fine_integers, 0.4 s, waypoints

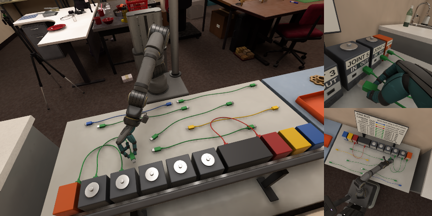R 573 -196 70, 56 15 -82, 24 -97 -2, 6, tips 13 26 105, 13 51 105, 6 37 55. Base. Camera 877 -87 611, -68 8 -72, 21 97 -9
57311,-19611,7047,-28898,-3406,-9139,561,1337,2595,10465,1296,5117,10530,589,3716,5532,0,0,0

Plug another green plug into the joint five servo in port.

60055,-20233,5204,-29864,-15,-9686,0,1427,3705,10150,1500,4100,10214,589,3816,5332,-3,2,0
